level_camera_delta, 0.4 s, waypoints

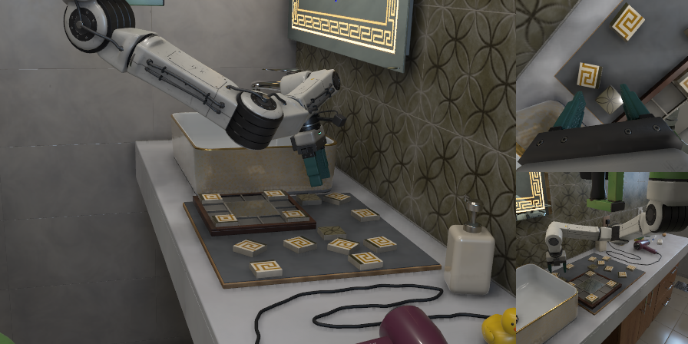R 164 474 1645, 27 96 -10, -34 0 -94, 65. Base. Camera 1349, 1 27 96, 100 -3 0

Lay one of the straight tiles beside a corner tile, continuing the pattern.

R546525505501538503500 B500500500
